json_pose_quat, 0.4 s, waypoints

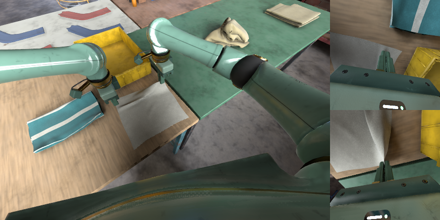R 557 -79 854, -1 0 -100, 94 34 -1, 3. L 478 131 854, -1 0 -100, 95 32 -1, 0. Base. Camera 159 -13 1288, 48 -10 -87, -20 -98 0
{"right": {"position": [0.557, -0.079, 0.854], "rotation": [0.004, -0.575, -0.818, 0.002], "gripper": 0.003}, "left": {"position": [0.478, 0.131, 0.854], "rotation": [0.004, -0.581, -0.814, 0.001], "gripper": 0.000}, "base": [0.000, 0.000, 0.000]}

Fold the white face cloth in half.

{"right": {"position": [0.549, -0.082, 0.862], "rotation": [0.008, -0.575, -0.818, 0.004], "gripper": 0.005}, "left": {"position": [0.469, 0.128, 0.862], "rotation": [0.005, -0.581, -0.814, 0.002], "gripper": 0.005}}
